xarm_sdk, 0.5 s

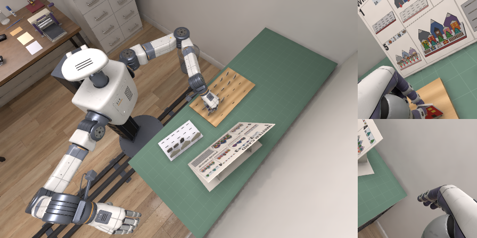R 402 -478 1164, 0 0 -100, 100 0 0, 96, tips 15 -12 123, 21 106 124, 4 106 125, -13 107 122, -28 104 102. L 586 147 881, 9 -4 -100, -93 35 -10, 0, tips 15 -38 124, 16 -52 125, 7 -44 71, -10 -40 63, -21 -39 57. Base. Camera 629 -346 1877, -19 35 -92, 94 32 -8
right.set_servo_cartesian([401.9, -478.2, 1164.2, -180.0, 0.0, 90.0])
right.set_gripper_position(850)
right.move_thumb(14.9, -11.9, 123.1)
right.move_index(21.1, 105.6, 124.2)
right.move_middle(3.9, 106.2, 125.3)
right.move_ring(-12.6, 106.7, 121.6)
right.move_little(-28.1, 104.4, 102.2)
left.set_servo_cartesian([585.5, 146.8, 881.5, -174.5, -0.3, -110.4])
left.set_gripper_position(0)
left.move_thumb(14.9, -38.4, 123.7)
left.move_index(16.5, -52.2, 125.5)
left.move_middle(6.6, -43.7, 70.8)
left.move_ring(-9.7, -40.0, 63.5)
left.move_little(-20.9, -39.4, 57.1)
base.move(0.0, 0.0, 0.0)

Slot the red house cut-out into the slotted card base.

right.set_servo_cartesian([401.6, -478.2, 1164.3, -180.0, 0.0, 90.0])
left.set_servo_cartesian([585.4, 146.9, 903.9, -174.5, -0.4, -110.4])
left.move_thumb(15.9, -44.6, 121.7)
left.move_index(17.5, -45.0, 123.2)
left.move_middle(6.7, -43.8, 65.4)
left.move_ring(-9.6, -39.9, 58.3)
left.move_little(-20.7, -39.5, 53.5)
base.move(-0.1, -0.1, 0.0)
